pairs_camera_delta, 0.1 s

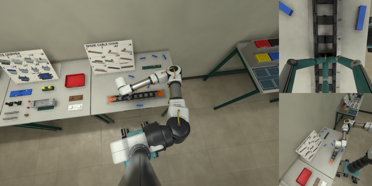R -117 36 1128, 4 36 93, -39 87 -31, 0, tips 0 -7 199, 5 3 199, -5 3 199. Base. Camera 1096, 0 -36 -93

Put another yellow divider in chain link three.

position x=+0 y=-1 z=-3 rotation rx=-0.1 ry=-0.1 rz=+0.1 grip=+1 thumb thumb_x=+0 thumb_y=+0 thumb_z=-1 index index_x=-1 index_y=-1 index_z=+0 middle middle_x=+0 middle_y=-1 middle_z=+0 | base forward=+0 left=+0 turn_left=+0.0
